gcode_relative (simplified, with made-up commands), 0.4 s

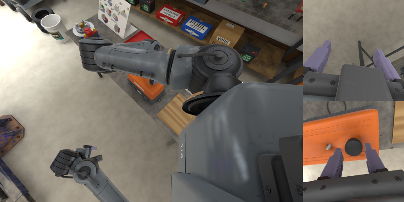R 200 -520 228, 6 -5 -100, -76 64 -8, 47. L 463 -8 276, 0 0 -100, 0 -100 0, 94. Base. Head -85 68. Camera 165 -57 994, 3 -37 -93, -100 -9 0

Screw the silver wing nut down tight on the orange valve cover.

T1 G91 G1 X-2.0 Y2.0 Z34.6
